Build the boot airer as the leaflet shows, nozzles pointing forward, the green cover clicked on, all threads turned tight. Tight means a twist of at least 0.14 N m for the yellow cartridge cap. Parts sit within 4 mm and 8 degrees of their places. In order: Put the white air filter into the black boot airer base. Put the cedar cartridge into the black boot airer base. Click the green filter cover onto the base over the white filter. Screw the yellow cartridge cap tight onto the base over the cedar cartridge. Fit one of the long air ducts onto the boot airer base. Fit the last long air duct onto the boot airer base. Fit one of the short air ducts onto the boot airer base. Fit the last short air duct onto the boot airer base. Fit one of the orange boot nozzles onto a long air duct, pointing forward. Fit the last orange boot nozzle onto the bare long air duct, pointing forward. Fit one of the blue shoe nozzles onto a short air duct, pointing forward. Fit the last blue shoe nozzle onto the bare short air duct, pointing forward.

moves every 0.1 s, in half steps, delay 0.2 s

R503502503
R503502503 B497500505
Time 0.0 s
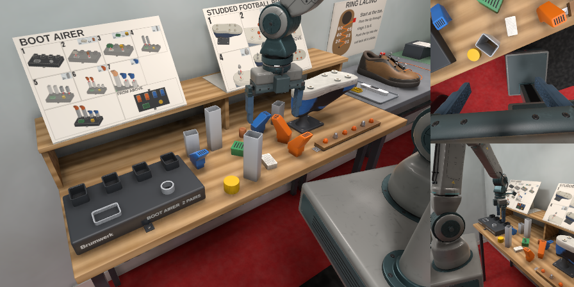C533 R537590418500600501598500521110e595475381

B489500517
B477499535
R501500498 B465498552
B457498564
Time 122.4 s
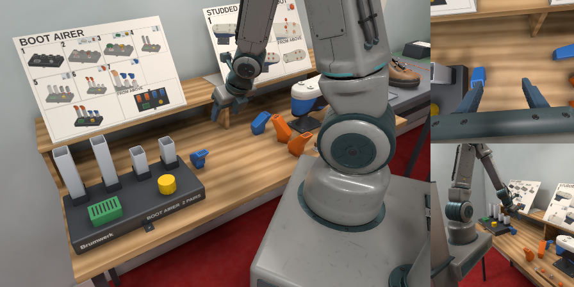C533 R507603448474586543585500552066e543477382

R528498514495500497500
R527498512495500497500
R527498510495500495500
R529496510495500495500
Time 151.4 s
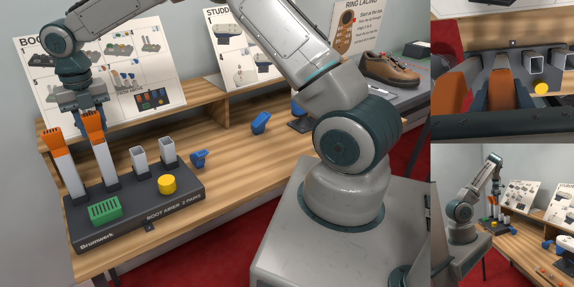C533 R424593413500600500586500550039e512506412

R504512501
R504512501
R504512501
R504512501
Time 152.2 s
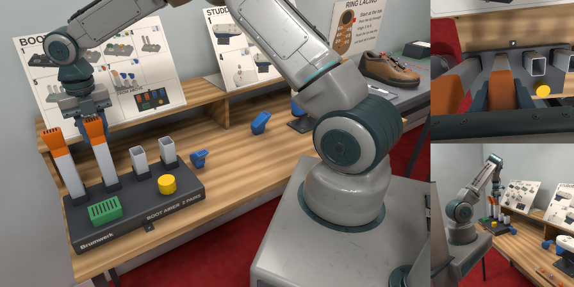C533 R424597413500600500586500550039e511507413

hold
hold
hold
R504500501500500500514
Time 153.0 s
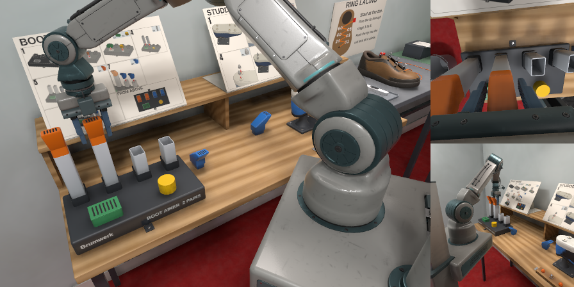C533 R424597413500600500586500550053e511507412

R495436515
R495416515500500500503
R506422515
R522444515
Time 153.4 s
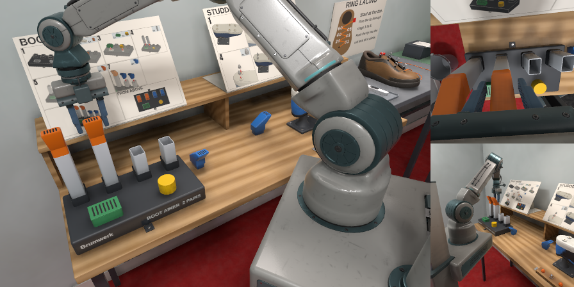C533 R422585415500600499586500550056e513505411

R549478528
R577504542500498500500e528488514
R597522554500496500500e542486521
R604532558e544486521
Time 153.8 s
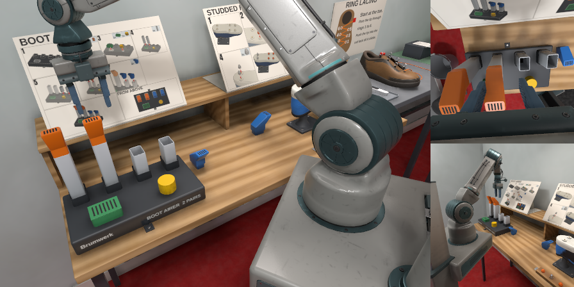C533 R428578419500600500586500550056e517501411

R603536556500496500500
R603540554
R603544556500496500500
R603546556498496499500
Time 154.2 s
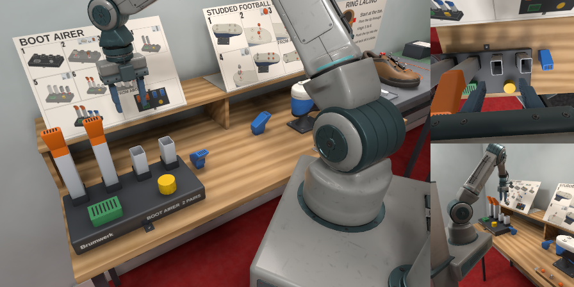C533 R450586431500600500585500553056e535494415

R599554553e525506521
R592564551500498500500e520512526
R582576545500496500500
R573586541
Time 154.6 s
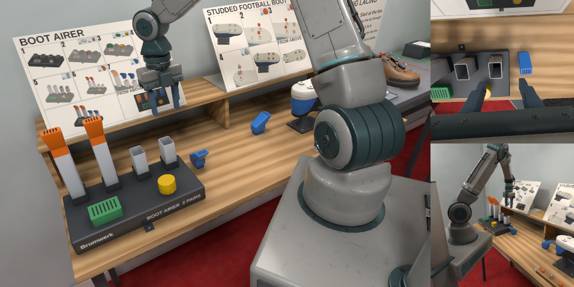C533 R468595440500600499584500555056e544492418

R559600532
R542610523
R525602513e455548537
R512582507e453544527
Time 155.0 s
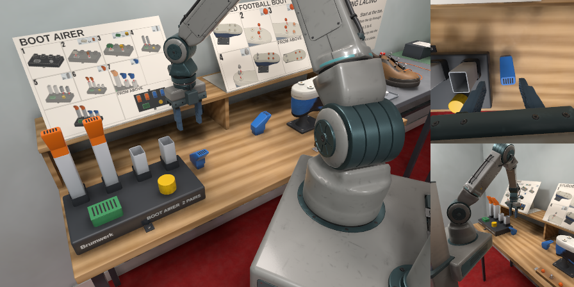C533 R482616448500600499583500556056e547499427

R505552503e458528514
Re465514500
hold
R504500501
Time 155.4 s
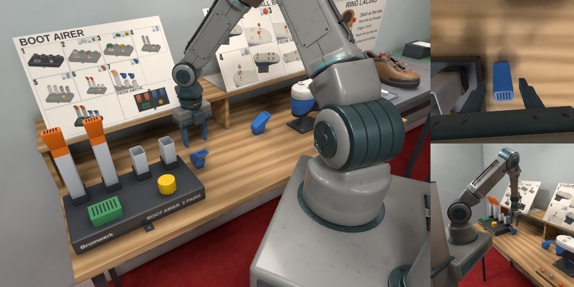C533 R483627448500600499583500556056e544504432

hold
R502504501500498500500
R502516501
R502530501502498501500
R502536501502498501500
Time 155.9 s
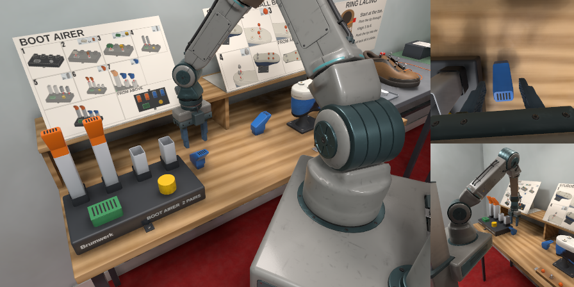C533 R483628448501600499582500557056e544505432

R504536499
R502534501
R502536501
R503536503
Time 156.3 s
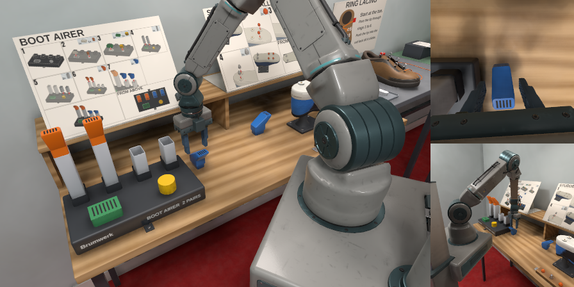C533 R483634448500600500582500558056e541507433

R502536501
R502534501
R502530501
R502520501
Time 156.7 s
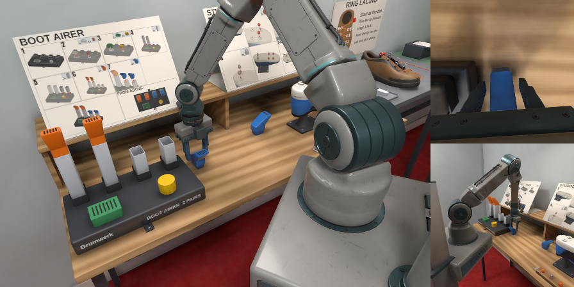C533 R483642448500600500582500558056e537513436

R502508501
hold
hold
R502500501500500500472
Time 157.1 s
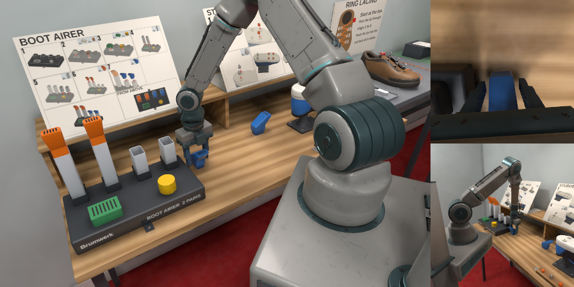C533 R483645448500600500582500558056e535514436

Re483506498
hold
hold
hold
